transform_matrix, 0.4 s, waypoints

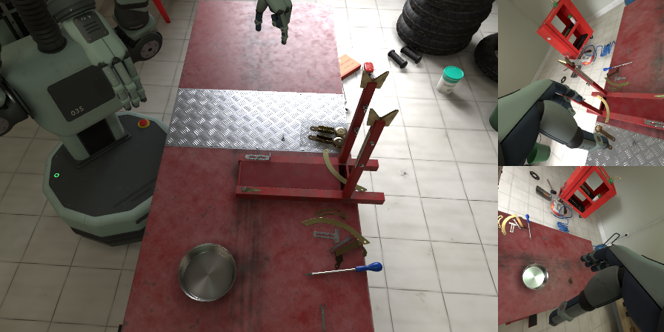R 447 11 535, 0 0 -100, 100 0 0, 81, tips 13 -10 103, 18 89 104, 3 90 105, -11 90 102. L 410 396 425, 4 -9 -100, -99 -10 -3, 45, tips 13 0 105, 13 -78 105, 5 -37 63, -9 -34 55. Camera 919 -132 945, -42 37 -83, 67 74 0
right matrix: 0.000 1.000 -0.003 0.447 1.000 0.000 -0.002 0.011 -0.002 -0.003 -1.000 0.535; gripper: 0.081; thumb: 0.013 -0.010 0.103; index: 0.018 0.089 0.104; middle: 0.003 0.090 0.105; ring: -0.011 0.090 0.102
left matrix: 0.098 -0.994 0.037 0.410 -0.991 -0.101 -0.086 0.396 0.090 -0.028 -0.996 0.425; gripper: 0.045; thumb: 0.013 0.000 0.105; index: 0.013 -0.078 0.105; middle: 0.005 -0.037 0.063; ring: -0.009 -0.034 0.055

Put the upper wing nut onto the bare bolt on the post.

right matrix: 0.000 1.000 -0.001 0.447 1.000 0.000 -0.001 0.012 -0.001 -0.001 -1.000 0.535
left matrix: 0.258 -0.958 0.126 0.412 -0.935 -0.280 -0.218 0.412 0.245 -0.062 -0.968 0.321; gripper: 0.021; thumb: 0.013 -0.017 0.105; index: 0.013 -0.061 0.105
